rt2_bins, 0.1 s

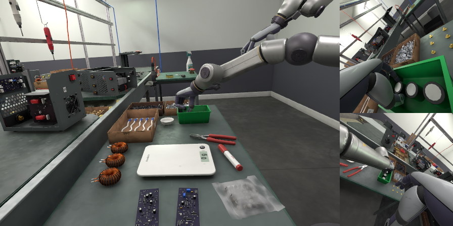R 532 0 265, 0 0 -100, 95 31 0, 106, tips 16 -12 136, 28 115 137, 6 116 138, -18 116 134. L 822 187 38, 20 14 -97, -92 35 -14, 12, tips 17 -28 137, 25 -77 138, 6 -37 99, -11 -30 88. Camera 394 938 339, 53 -79 -32, -84 -54 -6

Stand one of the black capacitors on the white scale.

0 128 128 128 128 128 128 0 128 128 128 128 128 128 128 128 128 128 128 128 128 128 129 128 128 128 255 128 124 127 127 130 127 128 129 125 128 128 126
